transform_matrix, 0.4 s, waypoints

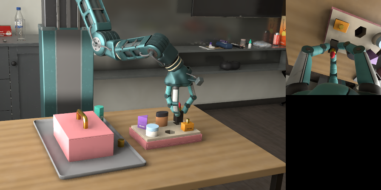R 515 259 83, 2 8 -100, -17 -98 -9, 24, tips 0 -19 152, 19 11 152, -18 11 152. Base. Camera 1623 -352 514, -88 38 -29, 38 92 5
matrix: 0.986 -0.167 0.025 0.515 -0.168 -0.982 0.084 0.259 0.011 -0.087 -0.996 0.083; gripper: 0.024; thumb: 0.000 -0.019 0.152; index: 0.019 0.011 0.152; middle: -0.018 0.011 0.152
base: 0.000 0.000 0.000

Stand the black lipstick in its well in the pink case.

matrix: 0.987 -0.159 0.018 0.515 -0.160 -0.984 0.078 0.259 0.005 -0.080 -0.997 0.073; gripper: 0.010; thumb: 0.000 -0.011 0.149; index: 0.004 0.004 0.145; middle: -0.004 0.004 0.146
